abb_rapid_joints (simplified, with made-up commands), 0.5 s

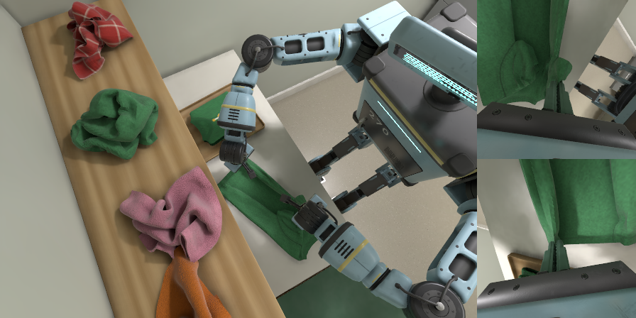R joints 110 31 -115 82 -79 78 -62, 488 -221 53, -28 -9 -96, 89 34 -29, 3. L joints 111 25 -107 102 -74 70 -2, 390 58 110, -32 -15 -94, -90 -26 35, 3. Torso joints 440. Base. Camera 683 82 1044, -17 -30 -94, -88 48 0
T_ROB_R: MoveAbsJ [110.3,30.7,-115.2,82.2,-79.0,78.0,-62.0], v10, fine, tool0;
T_ROB_R: g_MoveTo 3.0;
T_ROB_L: MoveAbsJ [111.1,25.4,-106.9,102.4,-74.2,69.6,-2.4], v10, fine, tool0;
T_ROB_L: g_MoveTo 3.2;
Set_torso [439.7];
Set_base [0.0,0.0,0.0];

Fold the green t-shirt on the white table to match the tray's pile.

T_ROB_R: MoveAbsJ [107.0,23.0,-114.8,67.3,-74.4,85.3,-69.1], v150, fine, tool0;
T_ROB_R: g_MoveTo 0.4;
T_ROB_L: MoveAbsJ [103.4,22.9,-103.1,81.5,-67.8,77.3,-37.1], v200, fine, tool0;
T_ROB_L: g_MoveTo 0.5;
Set_base [0.0,-0.2,0.0];
